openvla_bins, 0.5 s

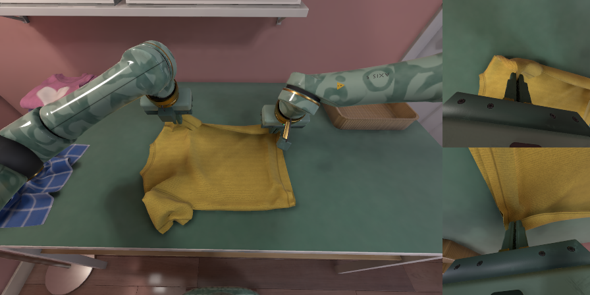R 161 -56 563, 0 24 97, -100 0 0, 3. L -126 -81 526, 0 29 96, 100 -1 0, 3. Base. Head 0 52. Camera 457, 0 -62 -78

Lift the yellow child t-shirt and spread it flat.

129 138 123 136 127 128 3 128 170 108 132 128 128 4 128 128 128 128 128
